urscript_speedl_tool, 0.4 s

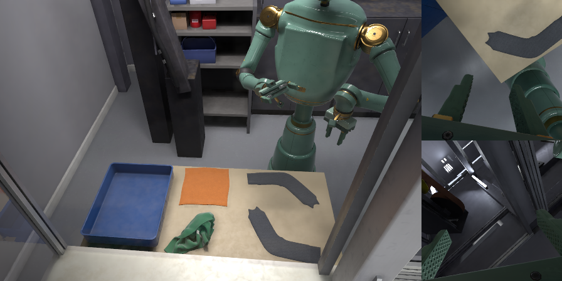R 254 717 1018, 20 -44 -87, 90 -27 34, 110. L 469 887 935, -1 100 0, -57 0 82, 48. Base. Camera 1334, -3 68 73, 100 4 0

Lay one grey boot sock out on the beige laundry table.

speedl(in_tool([0.285, 0.123, -0.030, -1.28, 1.08, -1.80]), a=5) # right
rq_move(0) # right
speedl(in_tool([0.000, 0.000, 0.000, 0.00, 0.00, 0.00]), a=5) # left
rq_move(144) # left
set_base([0.000, 0.000, 0.000])
